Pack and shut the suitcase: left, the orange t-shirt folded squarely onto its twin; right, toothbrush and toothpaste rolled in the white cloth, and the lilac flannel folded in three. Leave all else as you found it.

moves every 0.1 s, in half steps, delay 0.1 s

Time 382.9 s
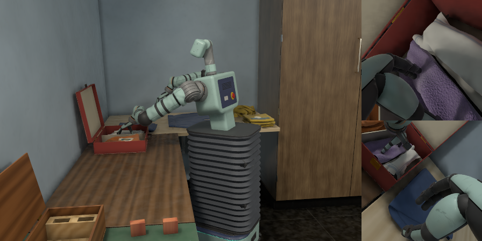C514 R463615827500600500401500486036t513515605i517564606m503564605e546564874 L402655780498600500600502508081t512510603i518411604m503410605e446608709

L503498490
hold
hold
L501496498
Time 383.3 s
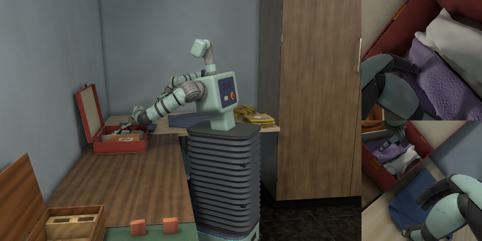C514 R463615827500600500401500486036t513515605i517564606m503564605e546564874 L402655778498600500600502507081t512510603i518411604m503410605e446608707

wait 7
L502494501
L501492503
L501492507
L502494510
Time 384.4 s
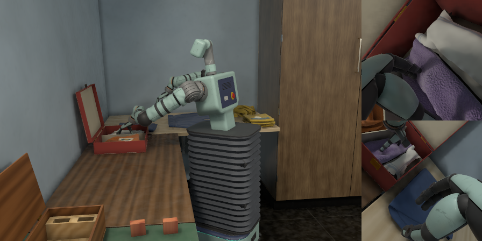C514 R463615827500600500401500486036t513515605i517564606m503564605e546564874 L402655779498600500600502507081t512510603i518411604m503410605e446607708

L500496513
L502498514500498500500
L501498512
L501500507
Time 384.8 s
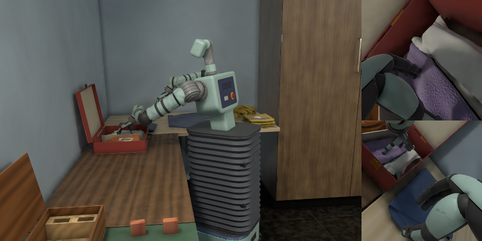C514 R463615827500600500401500486036t513515605i517564606m503564605e546564874 L402655782498600500600502508081t512510603i518411604m503410605e446607711

L503504504
L502506501
hold
hold
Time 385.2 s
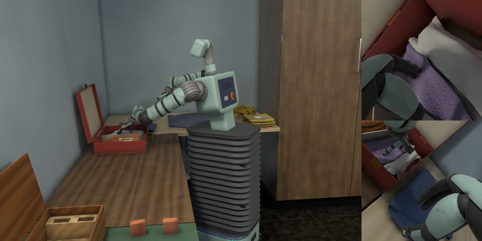C514 R463615827500600500401500486036t513515605i517564606m503564605e546564874 L402656783498600500600502508081t512511603i518411604m503410605e447608712

hold
Lt501500500
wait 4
L503498495502498501500
L502498492
L503498490t501500500
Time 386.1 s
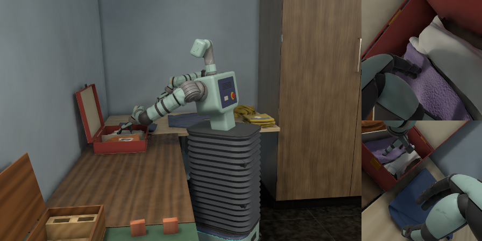C514 R463615827500600500401500486036t513515605i517564606m503564605e546564874 L402656782498600500600502509081t514511603i518411604m503410605e447608711

L504498488t500499500
L502498487
L502498487
L502498487
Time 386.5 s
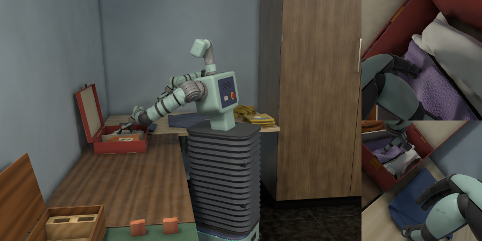C514 R463615827500600500401500486036t513515605i517564606m503564605e546564874 L402656780498600501600502509081t514511603i518411604m503410605e446608709

L503498490t498499500
hold
Lt498498500m500501500
hold
Lt498497500
Lt499497500
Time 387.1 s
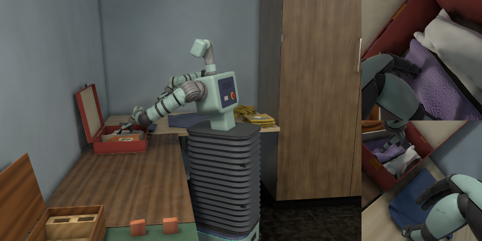C514 R463615827500600500401500486036t513515605i517564606m503564605e546564874 L402656779498600500600502509081t513509603i518411604m503410605e446608708

Lt499497500
hold
hold
Lt500499500
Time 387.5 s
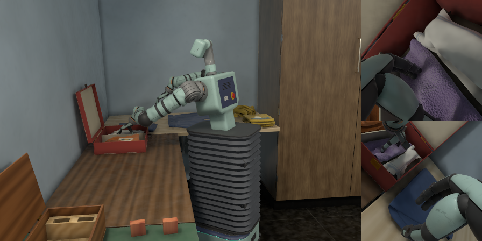C514 R463615827500600500401500486036t513515605i517564606m503564605e546564874 L402656779498600500600502509081t512506603i518411604m503411605e446608708

hold
L502498496
L501498494t501500500
L502498492500502500500
L503498490500504500500
L501498489500504500500
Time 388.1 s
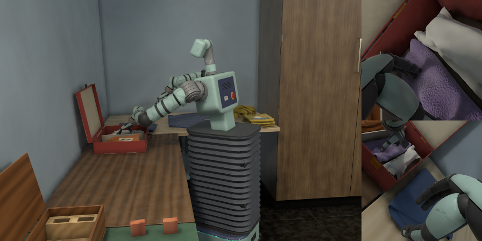C514 R463615827500600500401500486036t513515605i517564606m503564605e546564874 L402656778498600500600502508081t514506603i518411604m504411605e446608707

L502498487500504500500m500499500
L502498487498504499500
L502498487498504499500
L501498489
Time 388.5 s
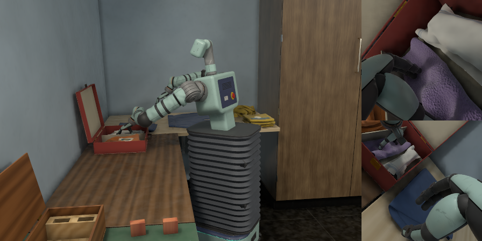C514 R463615827500600500401500486036t513515605i517564606m503564605e546564874 L402656776498600500600502504081t514506603i518411604m504410605e446608704

L502498492499502502500t499499500
L501498494
L502498496m499501500
Lt498500500
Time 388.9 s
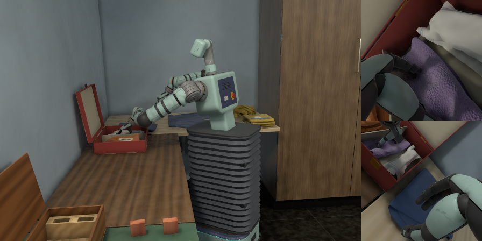C514 R463615827500600500401500486036t513515605i517564606m503564605e546564874 L402656774498600499600503503081t514506603i518411604m503410605e446608702

hold
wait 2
L501490498
L501480498503502499500
L502470501t499501501e491484500
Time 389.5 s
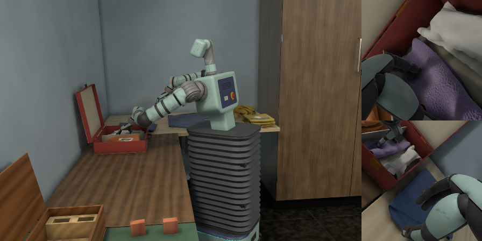C514 R463615827500600500401500486036t513515605i517564606m503564605e546564874 L402655774498600499600502503081t513506603i518411604m503410605e446608702

L501464503t500504501
L503458504501498498500
L508456506
L509458509499498497500
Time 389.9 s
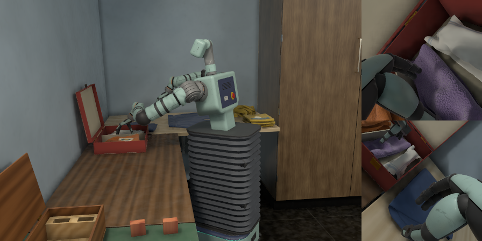C514 R463615827500600500401500486036t513515605i517564606m503564605e546564874 L402647775499600501600501503081t512510603i518411604m503411605e444605702

L509464509
L510470507500498500500
L509476504500498500500
L505486503
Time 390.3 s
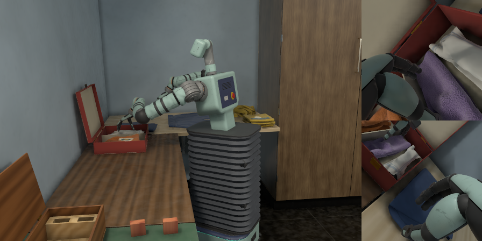C514 R463615827500600500401500486036t513515605i517564606m503564605e546564874 L404640777500600500600500505081t512510603i518411604m503411605e443603705

hold
hold
hold
L509484496
L520468492
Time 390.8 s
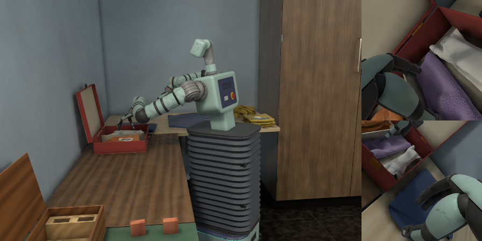C514 R463615827500600500401500486036t513515605i517564606m503564605e546564874 L404640778500600500600500505081t512510603i518411604m503411605e443603705

L528456489
L535446484e491482491
L540438478
L544436475498498499500
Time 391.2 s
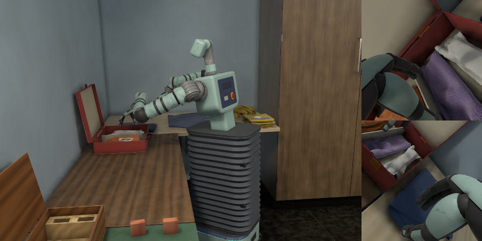C514 R463615827500600500401500486036t513515605i517564606m503564605e546564874 L411629775500600501600500505081t512510603i518411604m503411605e441599701

L548436471e484456483
L550440467e477428470
L548446466e476410468
Re496494498 L544452466e484408470
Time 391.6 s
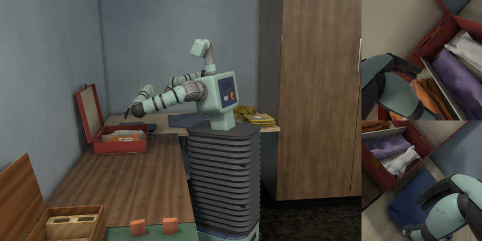C514 R463615827500600500401500486036t513515605i517564606m503564605e546564874 L420618769499600500600501505081t512510603i518411604m503411605e438590697

L535462471e491422473
L525472477e496444480
L515484488e498472490
Le499492502
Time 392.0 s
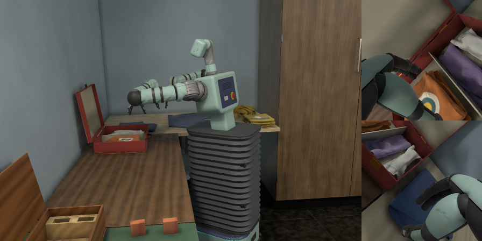C514 R463615827500600500401500486036t513515605i517564606m503564605e546563874 L428610763499600500600500505081t512510603i518411604m503411605e436572691

L501498498
L501498498
L502498501
L495508511
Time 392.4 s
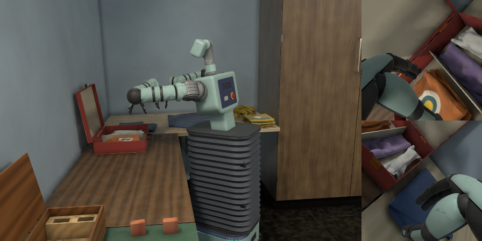C514 R463615827500600500401500486036t513515605i517564606m503564605e546563874 L428610762500600500600500506081t512510603i518411604m503411605e436572691

L484522519
L478532527497500501500
L475538532497498501500
L475546532497498501500
